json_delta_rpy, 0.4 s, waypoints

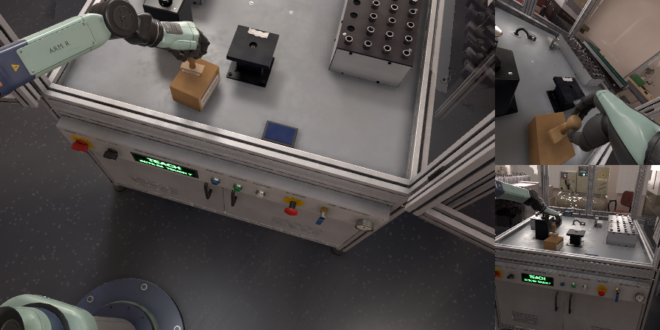R 742 -113 911, 10 -14 -99, 62 -76 17, 23, tips 15 28 124, 24 67 126, 6 65 125, -10 43 56, -22 41 51. Camera 167 -399 1683, 39 8 -92, 28 -96 3

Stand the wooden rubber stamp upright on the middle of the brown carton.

{"arm": {"position": {"x": 0.5, "y": 0.2, "z": -10.3}, "grip": 0.09, "thumb": {"thumb_x": 2.0, "thumb_y": 19.5, "thumb_z": -5.7}, "index": {"index_x": -1.7, "index_y": -10.8, "index_z": -2.9}, "middle": {"middle_x": -0.3, "middle_y": -9.3, "middle_z": -3.4}, "ring": {"ring_x": 0.3, "ring_y": -0.3, "ring_z": 0.1}, "little": {"little_x": 0.6, "little_y": -0.8, "little_z": 0.3}}}
